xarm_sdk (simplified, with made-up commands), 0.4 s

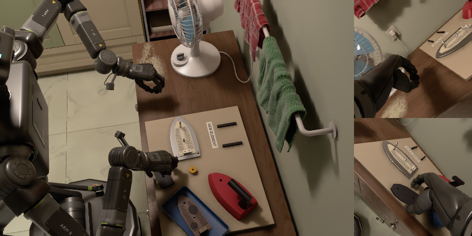R 417 -119 43, 2 0 -100, 97 24 2, 62, tips 15 8 125, 24 85 125, 6 86 125, -10 40 66, -22 40 59. L 455 214 73, 36 -8 -93, -90 21 -37, 20, tips 15 -29 124, 23 -62 126, 6 -65 126, -10 -41 64, -21 -39 58. Camera 422 -836 1343, 6 58 -82, 98 -19 -6
right.set_servo_cartesian([416.6, -118.9, 43.0, 178.6, 0.1, 104.0])
right.set_gripper_position(551)
right.move_thumb(14.8, 8.2, 124.5)
right.move_index(23.7, 85.2, 125.3)
right.move_middle(6.3, 85.8, 125.5)
right.move_ring(-9.8, 40.0, 65.8)
right.move_little(-21.8, 39.5, 59.3)
left.set_servo_cartesian([454.8, 214.3, 72.6, -158.0, 0.2, -103.1])
left.set_gripper_position(178)
left.move_thumb(14.9, -28.6, 124.2)
left.move_index(23.3, -62.4, 125.7)
left.move_middle(6.0, -65.0, 125.6)
left.move_ring(-9.7, -40.8, 64.0)
left.move_little(-21.4, -38.9, 57.8)

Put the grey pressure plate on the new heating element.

right.set_servo_cartesian([416.3, -119.1, 28.5, 178.5, 0.1, 104.0])
right.set_gripper_position(432)
right.move_thumb(14.8, 14.3, 124.5)
right.move_index(23.7, 77.5, 125.3)
right.move_middle(6.3, 78.1, 125.5)
right.move_ring(-9.7, 39.9, 65.7)
right.move_little(-21.6, 39.5, 59.4)
left.set_servo_cartesian([455.0, 214.0, 72.7, -158.1, 0.2, -103.1])
left.set_gripper_position(147)
left.move_thumb(15.0, -31.4, 123.6)
left.move_index(23.0, -61.3, 125.4)
left.move_middle(6.0, -62.9, 124.8)
left.move_ring(-9.8, -40.9, 64.1)
left.move_little(-21.1, -38.9, 57.9)
